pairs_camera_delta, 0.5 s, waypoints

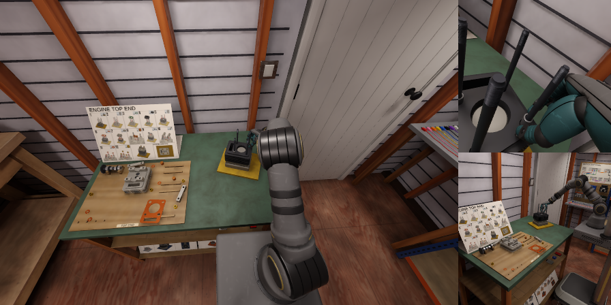R 100 -45 829, -34 64 68, -28 -76 58, 11, tips 13 23 105, 12 55 106, 6 38 55. Base. Camera 743, 0 -65 -76

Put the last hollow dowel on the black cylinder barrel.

position x=+2 y=-8 z=-8 grip=+1 thumb thumb_x=+0 thumb_y=-3 thumb_z=-1 index index_x=+0 index_y=+1 index_z=+0 middle middle_x=-1 middle_y=-2 middle_z=+6 | base forward=+0 left=+0 turn_left=+0.0
